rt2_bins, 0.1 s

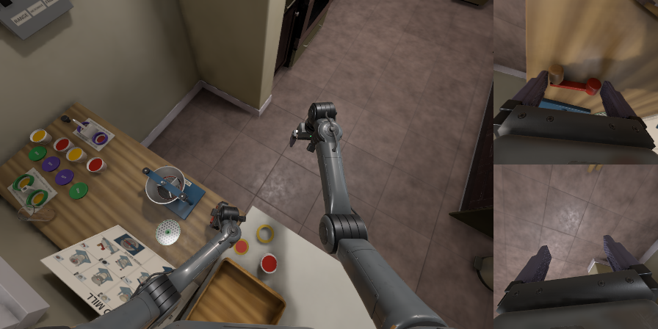R 608 -220 270, 0 0 -100, 0 100 0, 94. L 330 151 26, 10 36 -93, -96 28 0, 94. Base. Camera 216 2 1013, 36 2 -93, 4 -100 0

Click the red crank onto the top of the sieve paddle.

0 128 128 128 128 128 128 0 128 128 128 128 128 128 109 128 128 128
